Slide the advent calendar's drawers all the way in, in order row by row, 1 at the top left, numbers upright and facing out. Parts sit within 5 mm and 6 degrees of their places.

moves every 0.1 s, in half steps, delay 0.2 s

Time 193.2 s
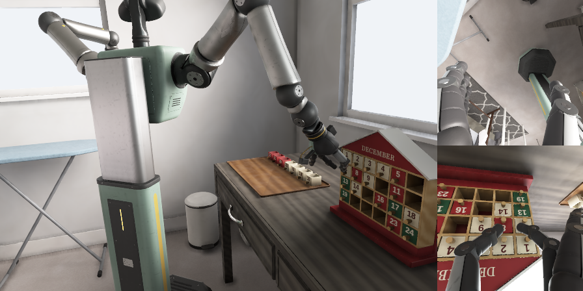C514 R592582485555579526456500590020t500480645i523596635m500518647r477599632e530453474 L362528666500600500592500460126t500576645i523426647m500426647r477426647e319441606

R467514601i500504496
R469514602501502503500i500504496r500501499
R474514601499502504500
R479514602498502503500
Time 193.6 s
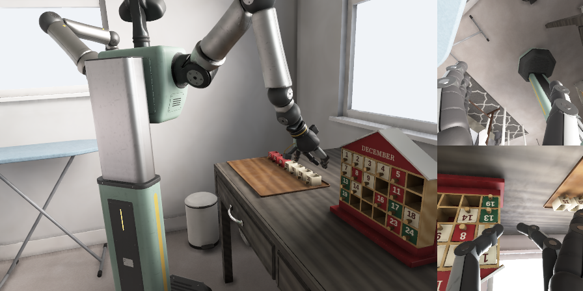C514 R585585507553581525458500591020t500480645i523598633m500518647r477603629e534453477 L362528666500600500592500460126t500576645i523426647m500426647r477426647e320441606

R480514603499504504500i500506494
R483514602499504504500
R487514605499504504500i500504496
R488516606499504504500i500504496
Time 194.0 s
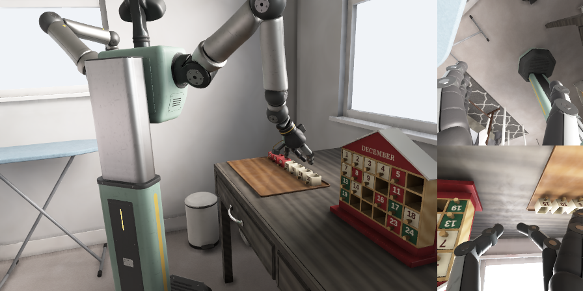C514 R581588527551583523460499592020t500480645i523598633m500518647r477603629e541456480 L362528666500600500592500460126t500576645i523426647m500426647r477426647e320441606

R489514604499504504500
R488514606i500504496
R490514603501502503500
R490514603499504504500
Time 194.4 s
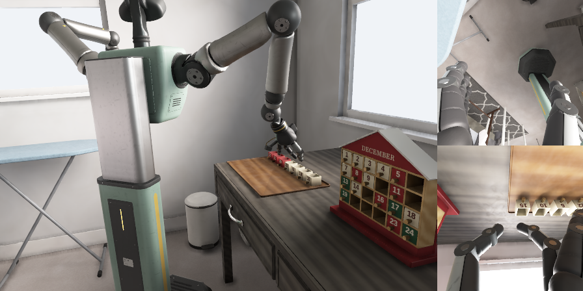C514 R578592553549584521463499593020t500480645i523598633m500518647r477603629e556471489 L363528666500600500592500460126t500576645i523426647m500426647r477426647e320441606

R492512601498504503500
R490512603498504503500i500504496
R490512603498506503500
R489514604498504503500e524634592
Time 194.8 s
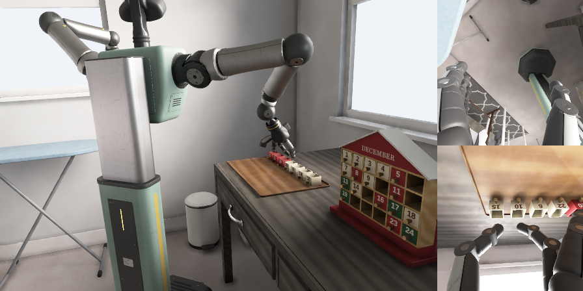C514 R576595573547586520464498593020t500480645i523598633m500518647r477603629e565489497 L363528666500600500592500460126t500576645i523426647m500426647r477426647e319441606

R488514603498504503500i500506494e514610604
R488514599499504502500e508574609
R487512593499502502500e507540604
R490510585499502502500i500504496e504510600
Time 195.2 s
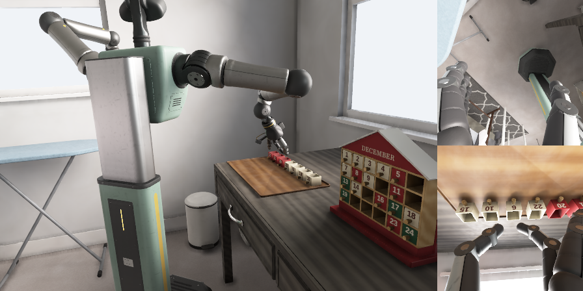C514 R574599599545588517468498595020t500480645i523599633m500518647r477603629e570520522 L363528666500600500592500460126t500576645i523426647m500426647r477426647e319441606

R490510585501502503500e499500597
R490512593499502504500e494496600
R488512599499504504500e488492606
R489512604501504503500e482480611
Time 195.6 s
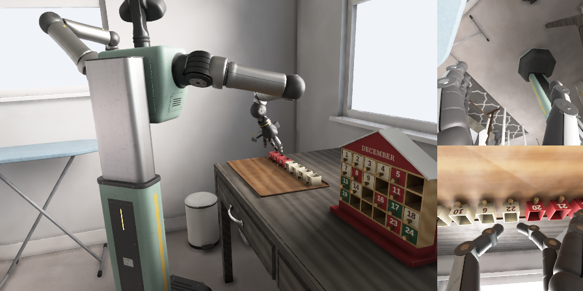C514 R572601616544589516469498595020t500480645i523599633m500518647r477603629e571521538 L362528666500600500592500460126t500576645i523426647m500426647r477426647e319441606

R489514604501502503500i500504496e476472610
R489512604501502503500e468480604
R489512601499504504500e458498597
R489514601
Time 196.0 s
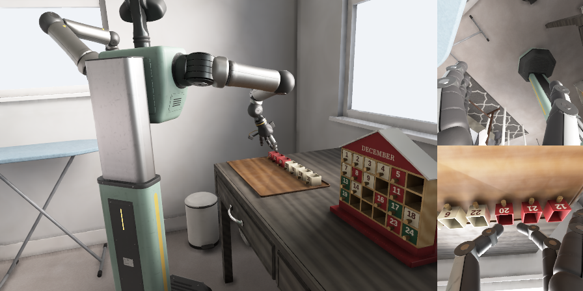C514 R570605642541590514472498596020t500480645i523598633m500518647r477603629e565516568 L362528667500600500592500460126t500576645i523426647m500426647r477426647e319441605

R489516597502502504500i500504496
R489520590502502504500
R494528566501502503500
R497538537
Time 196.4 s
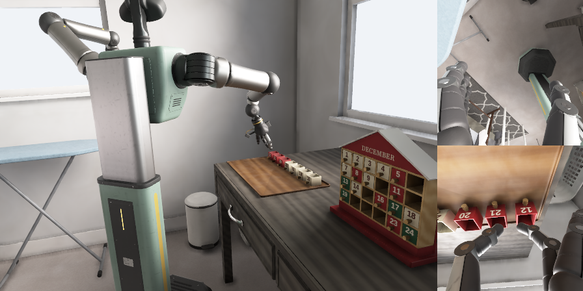C514 R568608664539591513475497597020t500480645i523598633m500518647r477603629e552519587 L362528667500600500592500460126t500576645i523426647m500426647r477426647e319441605

R499534512i500504496
R500516500
hold
hold
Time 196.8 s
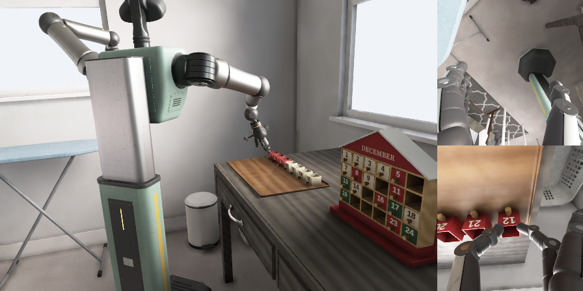C514 R567615670539591512475497597020t500480645i523598633m500518647r477603629e546522592 L362528667500600500592500460126t500576645i523426647m500426647r477426647e319441605

Ri500504496
R502516497
R508542496502500501500
R511554495
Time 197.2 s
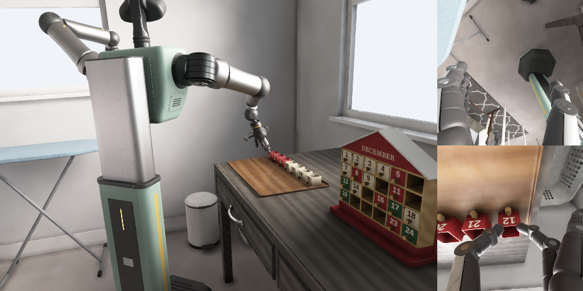C514 R567616670539591513475497597020t500480645i523598634m500518647r477603629e546523592 L362528666500600500592500460126t500576645i523426647m500426647r477426647e319441605

R509544497
R504528498i500504496
R499510497
Rt500499500
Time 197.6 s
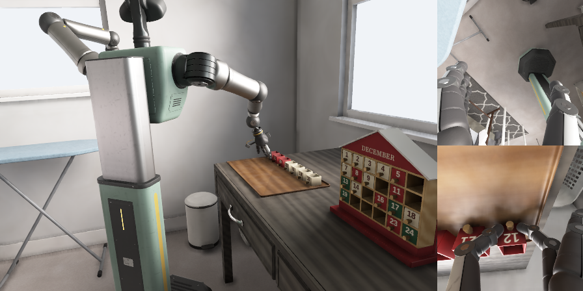C514 R569626669538591513475497597020t500480645i523597634m500518647r477603629e543528593 L362528667500600500592500460126t500576645i523426647m500426647r477426647e319441605

R499502497
hold
R499504497t500503500i500505495m500496500
Rt500504501m500495500
R498506496m500495500
R498506499t500504500m500495500
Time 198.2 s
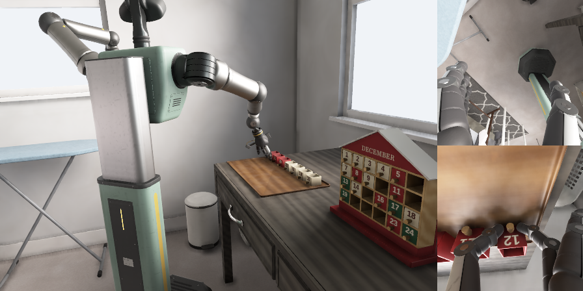C514 R569626669539591513475497597018t500481644i523597634m500517647r477603629e543528593 L362528666500600500592500460126t500576645i523426647m500426647r477426647e319441605

Rt500505500m500495500
Rt500506500m500495500
Rm500494500
Rt500505498m500493497
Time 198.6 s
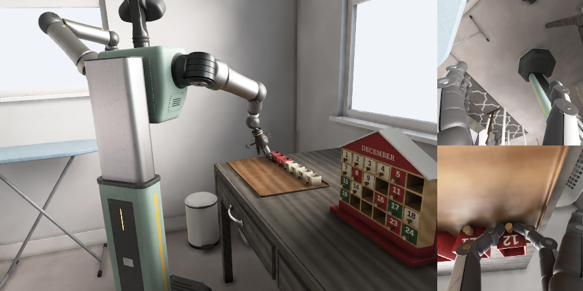C514 R569626669539591513475497597011t500483645i523597634m500512647r477603629e543528593 L362528666500600500592500460126t500576645i523426647m500426647r477426647e319441605

Rt500513494i500502498m500481490r500495504
Rt500521489i500499501m500470481r500494505
R498502499t500523488i500496503m500469480r500494505
R498492499t500523489i500495503m500469481r500494505
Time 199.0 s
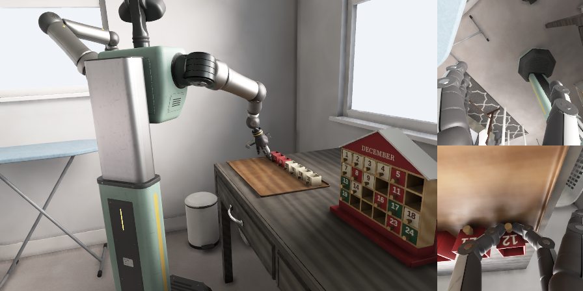C514 R569626669539591513475497597007t500484645i523597634m500509646r477601631e543528593 L362528666500600500592500460126t500576645i523426647m500426647r477426647e319441605

R498486499i500495504r500494505
Rt500520491i500494504m500472484r500493505
Rt500514495i500493504m500480490r500493504
Rt500510496m500485493r500494504
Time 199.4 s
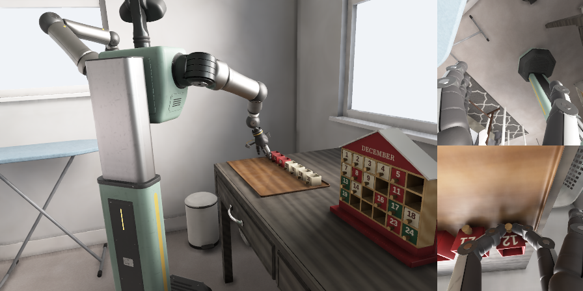C514 R569625670538591513475497597005t500486644i523592638m500509646r477595636e544527592 L362528667500600500592500460126t500576645i523426647m500426647r477426647e319441605

Ri500495503r500493504
Ri500495503r500493504
R499494497i500495503r500495502
R499476497i500497501r500497502
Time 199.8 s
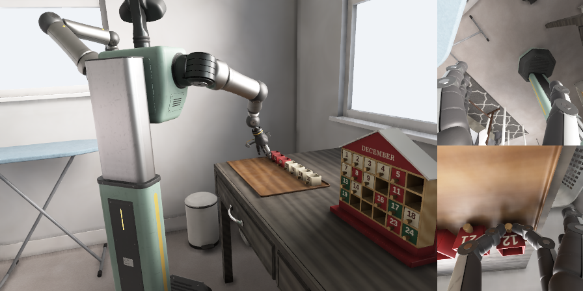C514 R569624669538591513475496597006t500485645i523585642m500509646r477586642e544527592 L362528666500600500592500460126t500576645i523426647m500426647r477426647e319441605

R501454496r500497501e513470499
R501434481r500496502e530464481
R502430458i500498501r500498501e544464464
R504446430501500498500t500512495i500497501m500483492r500498501e555474441
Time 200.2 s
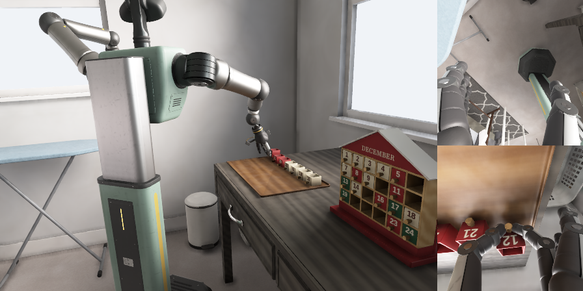C514 R569619669538591514475496597006t500485645i523580644m500509646r477582644e546524591 L362528667500600500592500460126t500576645i523426647m500426647r477426647e319441605

R506466407t500514494m500480490
R506482392501498498500t500516493m500476487r500499500
R505490390499498497500t500518492m500473485r500499500
R504492391499498497500t500520490m500471482
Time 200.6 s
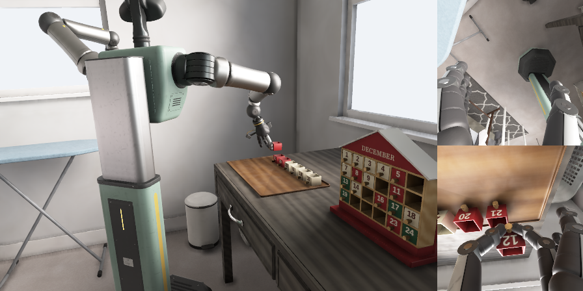C514 R569608656539591514475496597006t500485645i523578645m500509646r477579645e558518578 L362528667500600500592500460126t500576645i523426647m500426647r477426647e319441605

R503492393t500522489m500468480
R502494390501498498500
R503492393e523480409
R504492391499498497500t500516492i500499500m500475486r500499500
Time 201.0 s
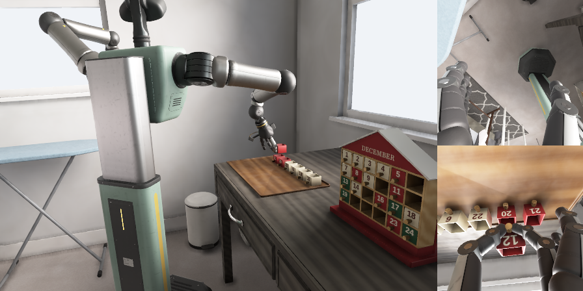C514 R570606629541590516473495596005t500486644i523577645m500509646r477578645e570516552 L362528666500600500592500460126t500576645i523426647m500426647r477426647e319441605

R504492389t500514494m500479489
R502494390t500509496i500499501m500485493
R504492391501498498500
R502492390i500501500
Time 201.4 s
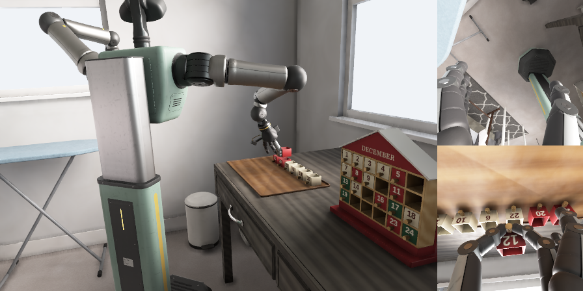C514 R571604605542589517471495596006t500486644i523576645m500509646r477577645e573511530 L362528666500600500592500460126t500576645i523426647m500426647r477426647e319441605

R502492390499498497500t500510496r500501500
R503492393
R503494393501498498500
R502494390501498498500
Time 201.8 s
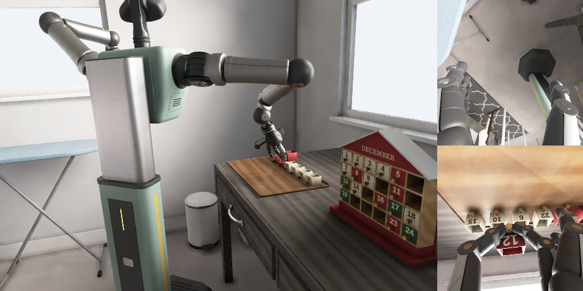C514 R572603582543589518470496595006t500485644i523577645m500509646r477577645e569504505 L362528666500600500592500460126t500576645i523426647m500426647r477426647e319441606

R502492390501498498500e437444387
R501492392501498498500e424442395
R502492390502498497500e417440405
R502492390e412440416
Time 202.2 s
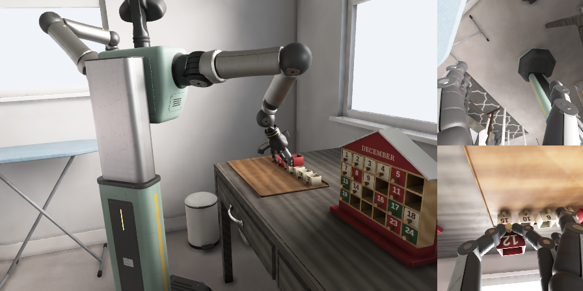C514 R573602558544588518469496595006t500485644i523577645m500509646r477578645e555492480 L363528666500600500592500460126t500576645i523426647m500426647r477426647e319441606

R503490393501498498500e414446431
R504492391501496498500e413450443
R505492390502496497500e415454454
R507492394
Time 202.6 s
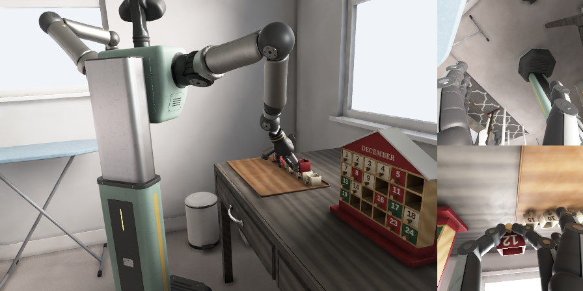C514 R574600534545587520468495595006t500485644i523577645m500509646r477578645e537480464 L362528666500600500592500460126t500576645i523426647m500426647r477426647e319441606

R509492395501498498500e457448492
R513494395501498498500e492440519
R518494391e512444532
R523494395501498498500e517460531
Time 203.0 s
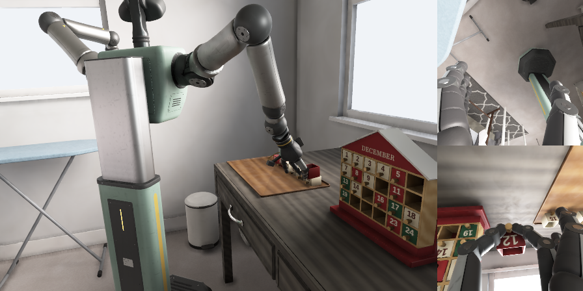C514 R576599514546586521466495594006t500485644i523577645m500509646r477578645e527472461 L362528666500600500592500460126t500576645i523426647m500426647r477426647e320441606

R524492398502498497500e514480519
R525492396501498496500
R525492393
R525494396501500498500
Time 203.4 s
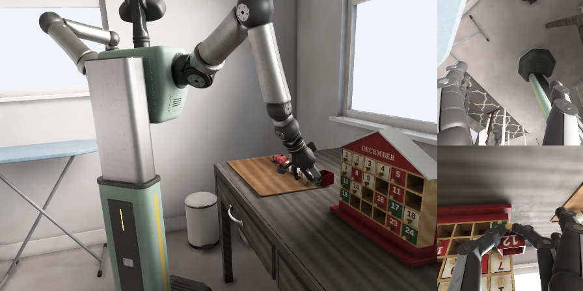C514 R582597488547585523464494593006t500485644i523577645m500509646r477578645e529462466 L363528666500600500592500460126t500576645i523426647m500426647r477426647e320441606

R525492396501500498500
R527492397499498497500
R526492394499498497500
R527492397e476538471
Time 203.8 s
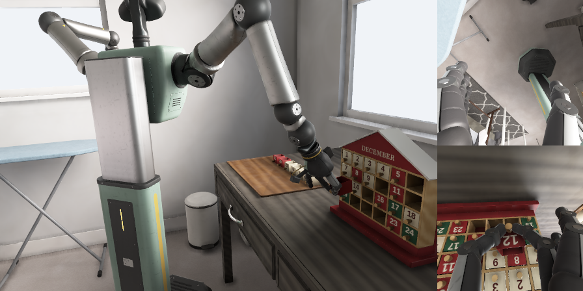C514 R588596465548584524463494593006t500485644i523577645m500509646r477578645e526466463 L362528666500600500592500460126t500576645i523426647m500426647r477426647e319441606

R525490396501500496500
R525490393
R526490399501498498500e482560473
R530492409501498498500e481566475
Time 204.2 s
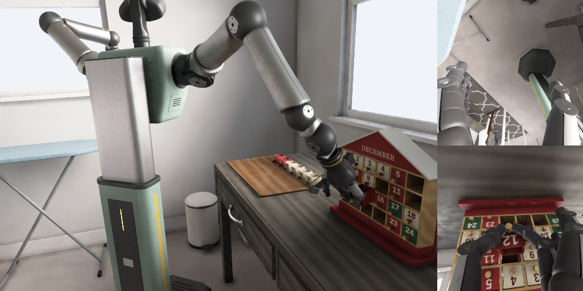C514 R593595442550583525462494592006t500485644i523577645m500509646r477578645e522476457 L362528666500600500592500460126t500576645i523426647m500426647r477426647e320441606

R530492424499500497500e491562482
R536494452e503548492
R537496482e507532497
R523496499t500511496m500482492e509512501
